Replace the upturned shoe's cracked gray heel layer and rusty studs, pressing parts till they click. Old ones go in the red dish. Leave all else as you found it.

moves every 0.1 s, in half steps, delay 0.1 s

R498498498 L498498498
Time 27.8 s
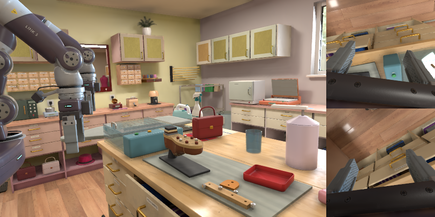C508 R437549397499600499480500598094e393450363 L421537482500600500481500598094e370447450

R500494498 L500494498
R500484498e500486500 L500484498e500486500
R498472498e500470502 L498472498e500470500
R498460498e500460500 L498460498e500460500
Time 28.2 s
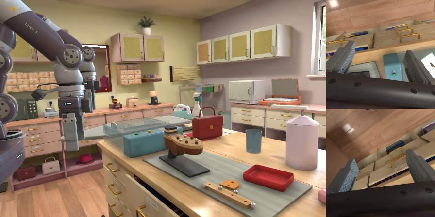C508 R437545397499600500480500598094e393447363 L421534482500600500481500598094e369444450

R498452498e498458498 L498450498e498458498
R498448498e495458497 L500448498e498456498
R500450498e498458498 L500450498e500456500
R500456500e502456502 L498456498e500456500
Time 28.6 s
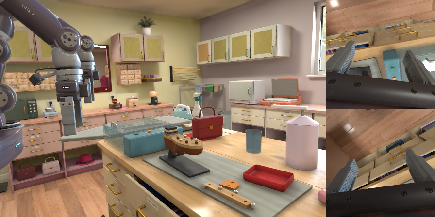C508 R437534397499600500480500598094e392437362 L421523482500600500481500598094e369434449

R498458498e500456502 L498456498e500458500
R498458498e500458500 L498458498e500458500
R500456498e500458500 L498458498e500458500
R500458498e500460500 L500458498e500460500
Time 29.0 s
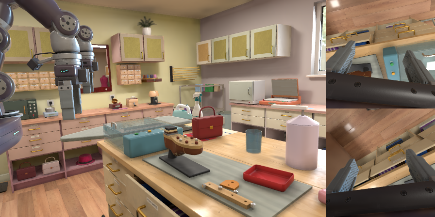C508 R437525397499600499480500598094e393428362 L421513482500600500481500598094e369424449

R498460498e500460500 L500458498e500460500
R498460498e500460500 L498458498e500460500
R500462498e502460502 L498460498e500462500
R500470498e505462503 L498470498e502464502
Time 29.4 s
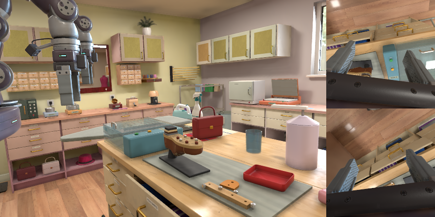C508 R437516397499600500480500598094e393419362 L421504482500600500481500598094e369415449

R498482498e505474503 L500482498e505474503
hold
hold
hold
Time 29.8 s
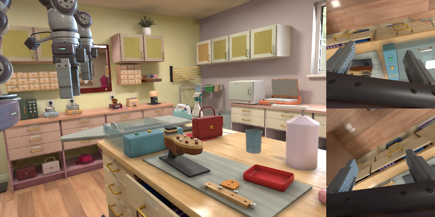C508 R437514397499600499480500598094e393415363 L421503482500600500481500598094e370412450

hold
hold
B502500502
B509499507
B520497514
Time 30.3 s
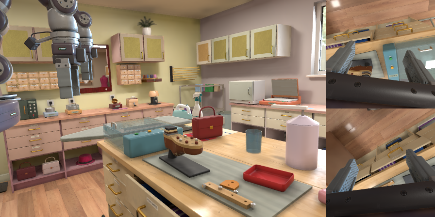C508 R437514398499600500479500598094e395416363 L421502482500600500480500598094e371412450

B532496522
B541496530
B549495536
B556495540
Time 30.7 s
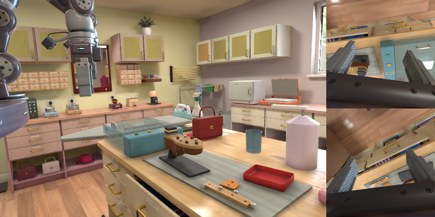C508 R452514406499600500472500596094e415416370 L429502489500600500473500596094e383412454

B560495543
B562495545
B562494545
B560494544
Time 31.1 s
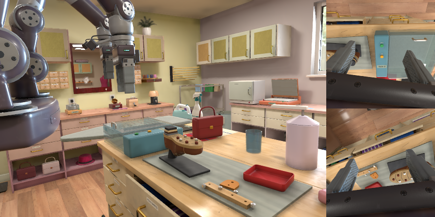C508 R476514423499600499459500591094e444415382 L442502502500600500460500592094e401412461

B556495541
B550496536
B542496531
B532496524
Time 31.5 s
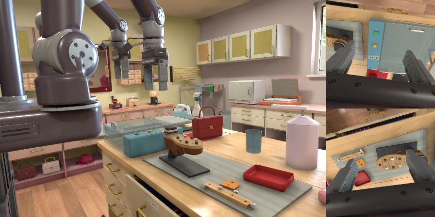C508 R494514440499600499450500586094e463415393 L452503515500600500450500587094e412412468

B522497516
R495496495 B511499508
hold
hold
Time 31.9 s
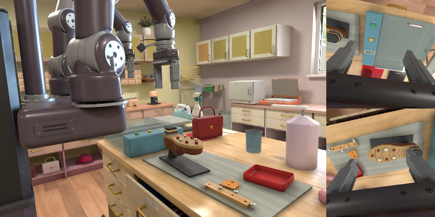C508 R502514448499600499445500583094e473415400 L455502521500600500446500584094e418412471

hold
hold
L504500501
hold
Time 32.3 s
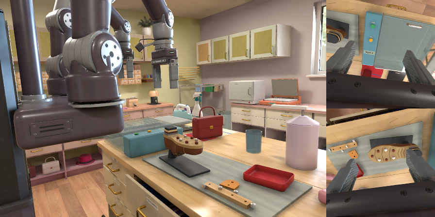C508 R501514448499600499445500583094e473416400 L454502521500600500446500584094e419412472

hold
hold
R500504500502496498460 L505504493500506500467
R503510504504488497460 L514512489500514500500
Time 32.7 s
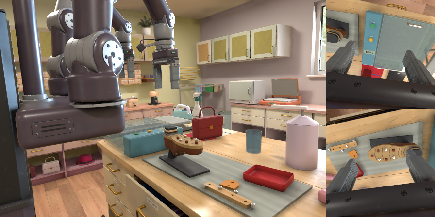C508 R501514448500600499445500583093e473416400 L455502521500600500446500584094e419412472

R508520509505480495460 L527522482500522500500
R513528512506472491460 L536530476498530500500
R513530514508468490468 L540534474500536498500
R511530516509468492500 L541534473500536498500
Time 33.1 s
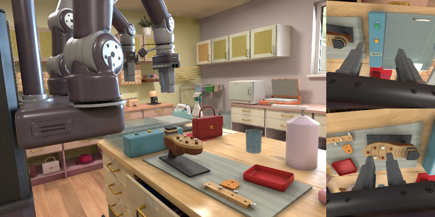C508 R503520451504600504431500572004e475417403 L461508517500600500464500593061e424413474

R511530516511468492500 L541534473500536498500
R513532514511466492500 L541534473500536498500
R513532514511466492500 L541536471500538500500
R511532514513468493500 L541536473500538500500
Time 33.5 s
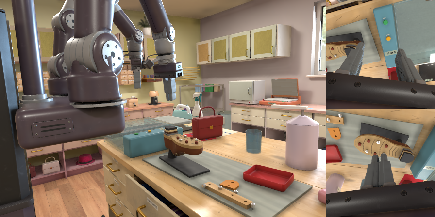C508 R506526454508599511417500555004e477419406 L469516512500600500487500599061e429415476

R511532516513468495500 L541536473500536498500
R511532514513468495500 L541534473500536498500
R513530514513468495500 L541534473500536498500
R513530514513466495500 L541536471500536498500
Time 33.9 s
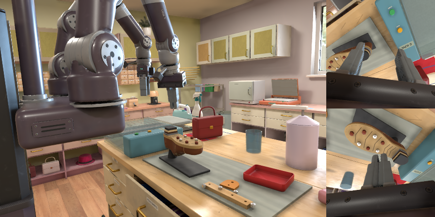C508 R509535458507597524405499530004e482424410 L480525506499600500520501598061e440420479

R513532514511466496500 L541536471500536498500
R511532514512466498500 L541534473500538498500
R511530516514466499500 L542534475500538498500
R511530516514466499500 L541536473500536498500
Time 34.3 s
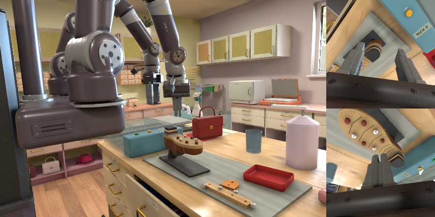C508 R512543462501594533400499504004e487433410 L490533500499600500547501588061e449426479

R509530516514466499500 L541536473500536498500
R506530517514466499500 L540536474500536498500
R502532522513466502500 L538538476500536498500
R495538527511466502500 L532540477500536498500
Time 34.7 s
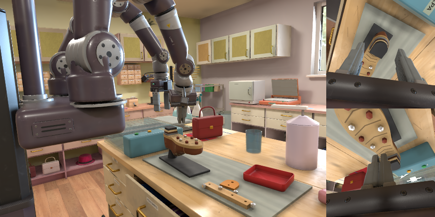C508 R514550466491590542402500479004e492444412 L499542494499600500569501572061e459432478

R487542537509468502500 L524544479500536498500
R480542541509468502500 L517546482500534498500
R480532533507476503500 L508536488500526498500
R484520522504484501500 L502522491500516498500
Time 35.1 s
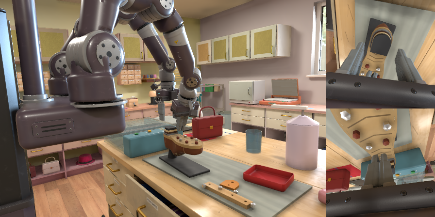C508 R512560474479587544410500456004e496454418 L504552490499600499586501551061e465439478

R490506510 L499508496
hold
R498498498 L498498498500500500500
hold
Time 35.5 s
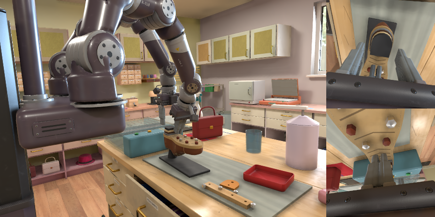C508 R510561476476587544412500452004e496456419 L504554489500600499588500547061e466440478

R500500500 L500500500500500500496
R500508500 L500510500502500500500
R500516500 L500520500
R500516500 L498524498
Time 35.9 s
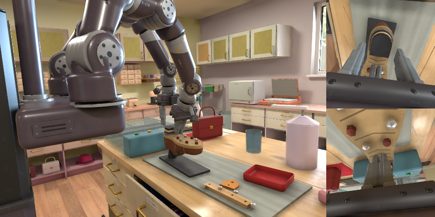C508 R511563476476587544412500452004e497458420 L505556489500600500588500547057e467442478

R498512500 L498522498
R498510498 L498512498
R498512498 L500502498500500500460
R498518498498500500500 L500500500500500500460
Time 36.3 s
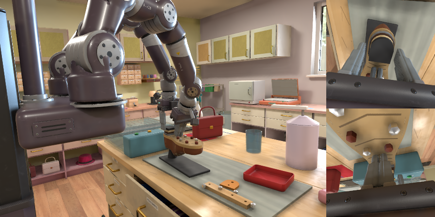C508 R511565477476586545412501452004e497459420 L504560489500600500588500547054e469444478

R498522498 L498500500500500500460
L498500500500500500490
L498500500500500500490
L498500500500500500490
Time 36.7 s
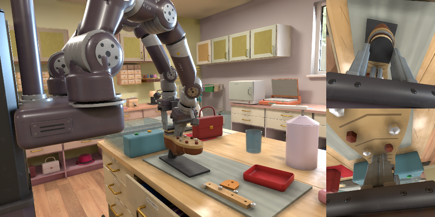C508 R511565477476586544412500452004e498459420 L505560489500600500588500547042e469444478

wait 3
R498524498 L498490500
R498526498 L498482500
R498528498 L498474500
L502472502
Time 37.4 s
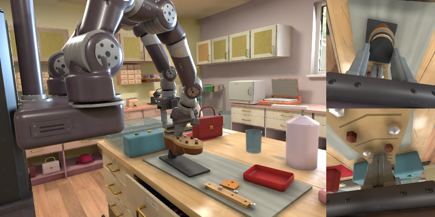C508 R511565477476586545412500452004e498460420 L504557489500600500588500547042e467442478

R498528498498500500500 L504476501
L502482502
L502488502
hold
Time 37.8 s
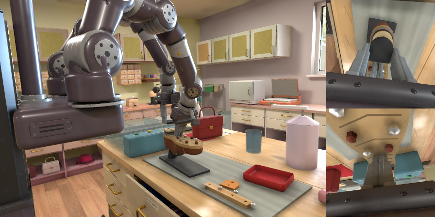C508 R511565477476586545412500452004e498460420 L504552489500600500588500547042e465439477

hold
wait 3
L505502503
L507502503
hold
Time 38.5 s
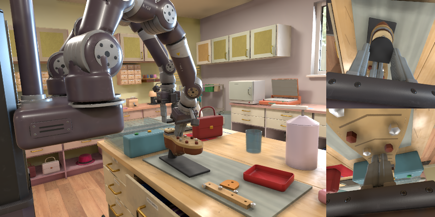C508 R511565477476586545412500452004e498460420 L504552489500600500588500547042e466439477

hold
hold
R498512498 L491498506
R498496498496500499540 L476498513
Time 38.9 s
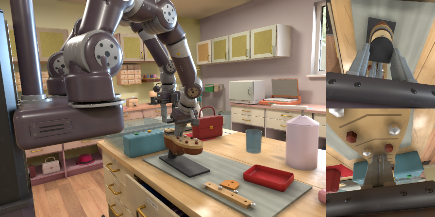C508 R511565477475586545412500452004e498459420 L504552490500600500588500547042e465439477

R498476498491500496540 L451494520
R496456499486500491540 L427490523
R490454500477500486530 L411488526
R486462511470500484500 L408490529
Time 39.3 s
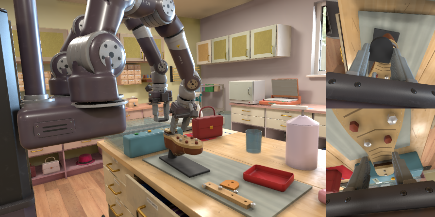C508 R511558477481592534412500452056e494451422 L490550495500600500588500547042e457433481

R483480528468500484500 L411490532
R480494541470500484500 L413492532
R476502544470500482500 L414492530
R475504540472500483500 L420492527
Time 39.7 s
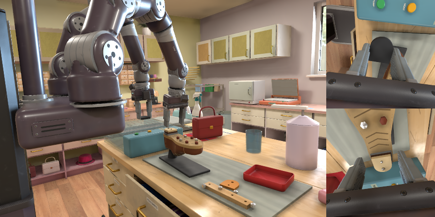C508 R506556485493599511413499452064e488450433 L471548503500600500588500547042e446428486

R480504531479500488500 L440494518
R488502519486500493500 L463496510
R495502505 L484498503
R500500498500500498500 L496498499
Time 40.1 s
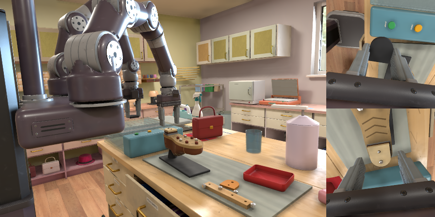C508 R503556490500600499413499451064e484454440 L462548506500600500588500547042e441427487

hold
hold
hold
hold
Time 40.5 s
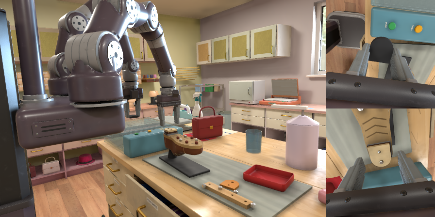C508 R503556490500600500413500451064e484454440 L462548506500600500588500547042e441427487

L499498496
R499498496 L497498495
L497498495
R499498496
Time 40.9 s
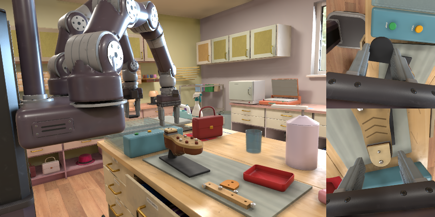C508 R503556490500600500413500451064e484454440 L461548506500600500588500547042e441426487

hold
hold
R502516498500502500495
R502532498
R501536496
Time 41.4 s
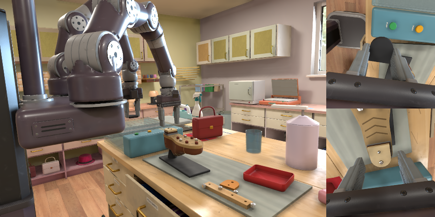C508 R503559490500600499412500452059e485456441 L461548505500600500588500547042e441426487

R502530498
R500516498
hold
hold
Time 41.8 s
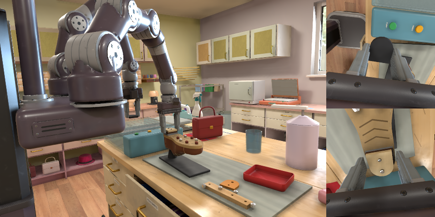C508 R504564490500600499412500452059e485459442 L461548506500600500588500547042e441426487

R499498496
R499500496500500500460
R500500498500500500460
R500498498500500500460
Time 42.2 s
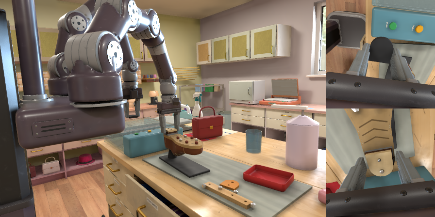C508 R504564490500600499412500452047e485459442 L461548506500600500588500547042e441426487

R499498496500500500490
R499498496500500500490
R500498498500500500490
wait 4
R499490496
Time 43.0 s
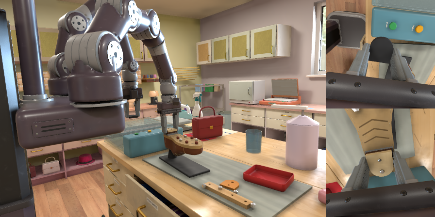C508 R504564490500600499412500452047e485459442 L461548506500600500588500547042e441426487

R499480496
R499470496
R502466491
R517472464
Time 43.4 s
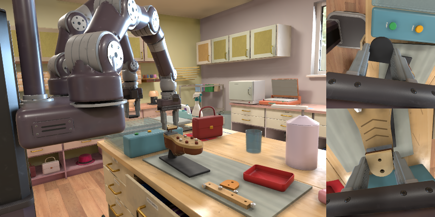C508 R504559489500600499412500452047e485455440 L461548506500600500588500547042e441426487

R532484438
R532510438
R523534454
R511536475
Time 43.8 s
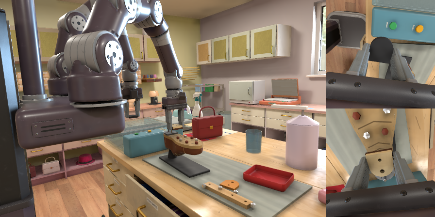C508 R510561477500600499412499452047e489452435 L461547505500600500588500547042e441426487

R502526491
R500518498
R498514498
R500508498
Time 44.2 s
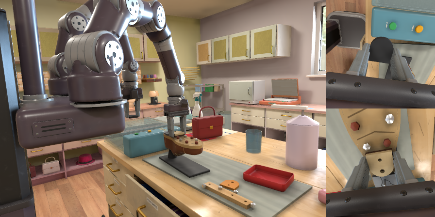C508 R510566477500600499412499452047e490455436 L461548506500600500588500547042e441426487

R500500498502500500500
hold
hold
R500500498500500500513
hold
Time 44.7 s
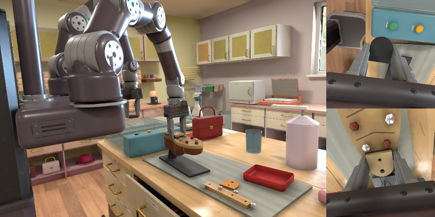C508 R511566477500600499412500452047e490456436 L461548505500600500588500547042e441426487

hold
hold
hold
hold
hold
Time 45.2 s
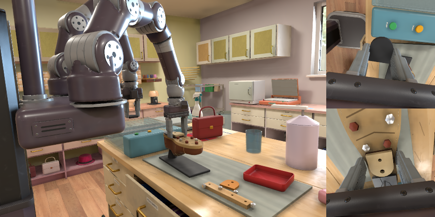C508 R511566477500600499412500452060e490456436 L461548506500600500588500547042e441426487

hold
R500488498
R498472498
R489466517500500500503
R471470549
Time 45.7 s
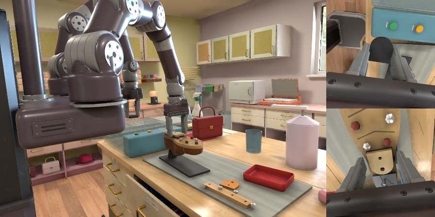C508 R510563477500600500412500452060e489453436 L461548505500600500588500547042e441426487

R463480561
R471490549
R483496528
R494498509
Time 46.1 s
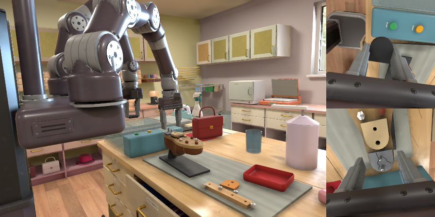C508 R504559489500600499412500452063e485455441 L461548506500600500588500547042e441426487

hold
hold
hold
R498512498
